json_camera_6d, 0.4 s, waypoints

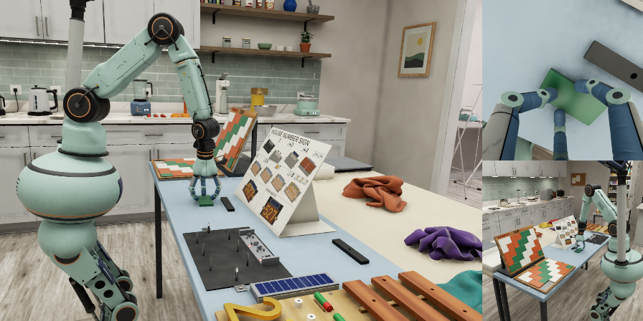R -135 127 1323, -5 93 36, 22 36 -91, 35, tips 0 -16 143, 28 11 146, -28 11 146. Base. Camera 1232, 3 -98 -21
{"arm": {"position": [-0.135, 0.127, 1.323], "rotation": [0.975, -0.028, 0.222, 0.217, 0.359, -0.908], "gripper": 0.035, "thumb": [0.000, -0.016, 0.143], "index": [0.028, 0.011, 0.146], "middle": [-0.028, 0.011, 0.146]}, "base": [0.000, 0.000, 0.000]}

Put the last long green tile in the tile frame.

{"arm": {"position": [-0.139, 0.111, 1.325], "rotation": [0.975, -0.028, 0.222, 0.217, 0.359, -0.908], "gripper": 0.018, "thumb": [0.000, -0.014, 0.143], "index": [0.009, 0.005, 0.139], "middle": [-0.010, 0.006, 0.139]}, "base": [0.000, 0.000, 0.000]}
